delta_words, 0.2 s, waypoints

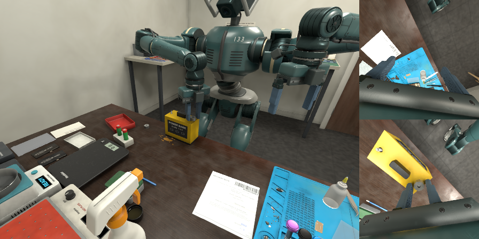R 54 318 605, 0 100 0, 92 0 39, 31. L 316 205 449, -1 100 0, 97 1 26, 110. Base. Camera 436, 0 48 88, 100 0 0

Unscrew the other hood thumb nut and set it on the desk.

R right 0 cw 14 L right 0 B500500500
